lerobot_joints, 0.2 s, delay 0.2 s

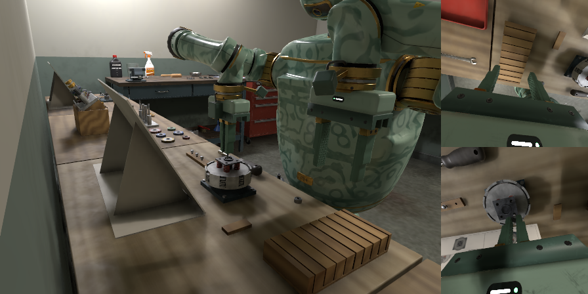R joints 118 22 -98 117 -108 97 -117, 403 -41 125, 0 1 -100, -1 100 1, 9. L joints 119 64 -88 132 147 -120 -70, 385 255 178, 1 0 -100, 0 -100 0, 60. Torso joints 235. Base. Camera 764 516 342, -50 -81 -31, -86 52 2
{"right_j1.pos": 118.1, "right_j2.pos": 21.8, "right_j3.pos": -98.3, "right_j4.pos": 116.7, "right_j5.pos": -107.6, "right_j6.pos": 96.8, "right_j7.pos": -117.0, "right_grip.pos": 8, "left_j1.pos": 119.4, "left_j2.pos": 64.2, "left_j3.pos": -88.5, "left_j4.pos": 131.6, "left_j5.pos": 147.1, "left_j6.pos": -119.9, "left_j7.pos": -70.5, "left_grip.pos": 55, "t1.pos": 235.3, "forward.pos": 0.0, "left.pos": 0.0, "turn_left.pos": 0.0}

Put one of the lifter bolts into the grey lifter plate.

{"right_j1.pos": 117.4, "right_j2.pos": 21.7, "right_j3.pos": -98.8, "right_j4.pos": 116.6, "right_j5.pos": -108.3, "right_j6.pos": 96.2, "right_j7.pos": -116.7, "right_grip.pos": 0, "left_j1.pos": 119.4, "left_j2.pos": 64.2, "left_j3.pos": -88.5, "left_j4.pos": 131.6, "left_j5.pos": 147.1, "left_j6.pos": -120.0, "left_j7.pos": -70.5, "left_grip.pos": 55, "t1.pos": 235.3, "forward.pos": 0.0, "left.pos": 0.0, "turn_left.pos": 0.0}
